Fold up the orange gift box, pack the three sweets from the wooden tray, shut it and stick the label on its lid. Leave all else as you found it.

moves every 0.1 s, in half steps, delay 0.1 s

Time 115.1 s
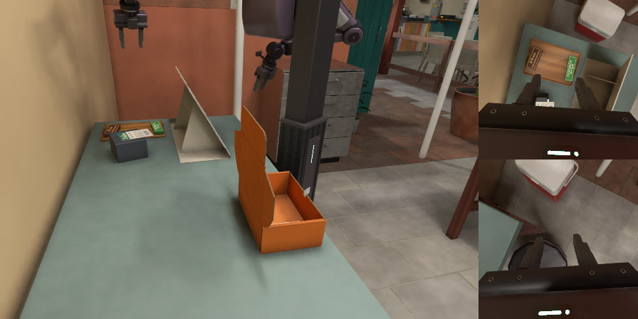C527 R529603655473592527569500572048e630528637 L399544569485595529589500545056e439484483

hold
hold
L522534501498502499500
L538572505494504498500
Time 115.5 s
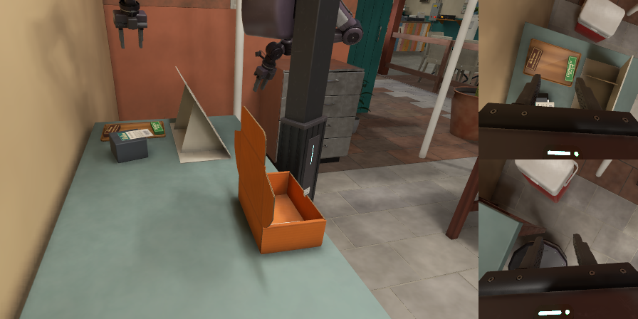C527 R529603656473592526569500572048e630528637 L399544570485595529589500545056e439484483

L543586506492504497500
L543584506492502497500
L543584506492502497500
L543584506494504498500
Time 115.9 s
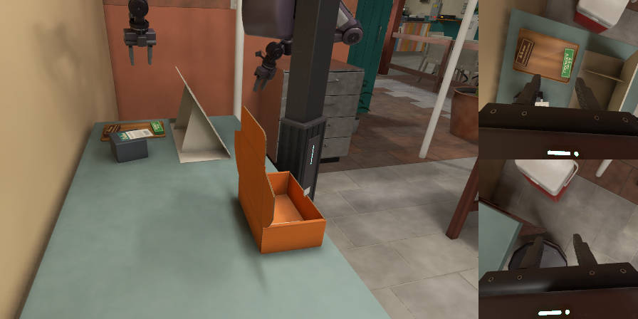C527 R529603656473593526569500572048e630528637 L408562571488596524590500543056e438486485

L537584507495504497500
L531586508495502497500
L518588513
L508588516499502502500
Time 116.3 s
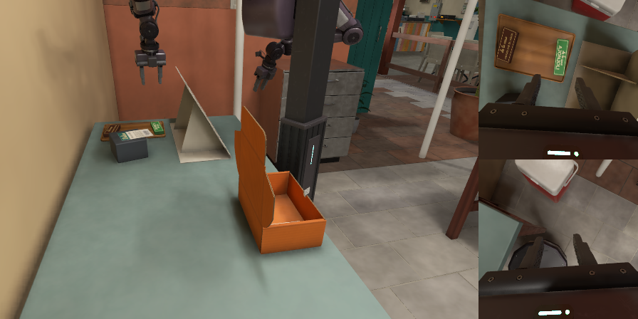C527 R529603655473592526569500572048e630528637 L415582573491598520591500541056e434491490

L500588517e483534542
L494582518500500500500
L496548512
hold
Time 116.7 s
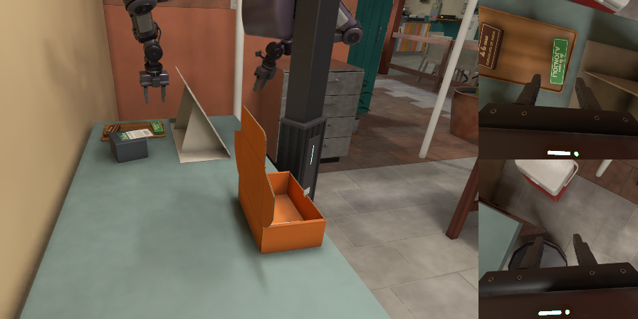C527 R529603656473592526569500572048e630528637 L415602577492598519591500540056e431499498

hold
hold
L498534506500502500500
L494572513500504500500
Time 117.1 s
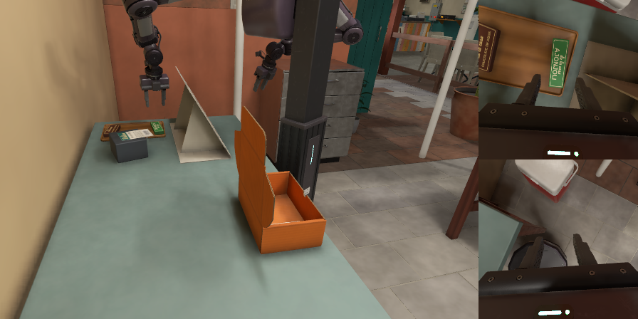C527 R529603655473592526569500572048e630527637 L415604577491598519591500541056e431500499

L494584515
L494574513500502500500
L498556506
L502542501
